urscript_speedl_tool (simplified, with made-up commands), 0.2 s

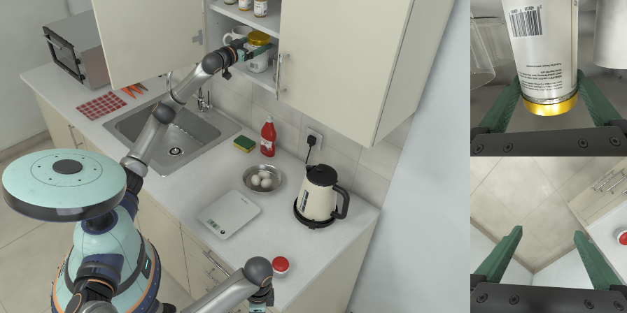R 48 1065 525, 0 100 0, 2 0 100, 80. L 83 722 1390, 71 5 71, -71 -1 71, 77. Camera 2262, 0 68 74, 100 1 0

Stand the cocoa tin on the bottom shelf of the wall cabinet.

right: speedl(in_tool([0.000, 0.000, 0.000, 0.00, 0.00, 0.00]), a=5)
right: rq_move(0)
left: speedl(in_tool([0.022, -0.004, 0.003, 0.00, 0.00, 0.00]), a=5)
left: rq_move(42)
